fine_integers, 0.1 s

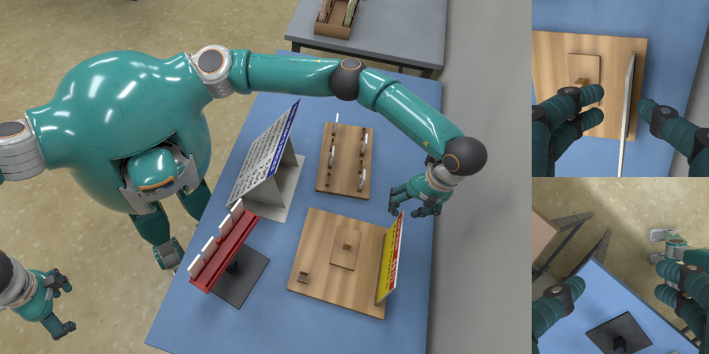R 344 -278 244, -2 1 -100, -100 4 2, 60, tips 0 -39 145, 12 38 147, -12 38 147. L 538 464 216, -8 -6 -99, 75 66 -10, 28, tips 0 23 145, 12 -22 147, -12 -22 146. Base. Camera 677 -16 959, -45 28 -85, 53 85 0
34440,-27807,24425,21713,-22603,-223,6020,0,-3933,14509,1152,3807,14661,-1151,3789,14673,53771,46432,21622,-12738,-28186,1414,2757,0,2270,14495,1151,-2197,14652,-1152,-2196,14644,0,0,0

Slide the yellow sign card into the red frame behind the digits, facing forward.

34419,-27831,24427,21714,-22604,-229,6093,0,-3963,14512,1151,3840,14662,-1152,3826,14676,54015,46800,21198,-12713,-28279,1221,2747,0,2279,14492,1152,-2224,14643,-1152,-2129,14632,-1,3,1
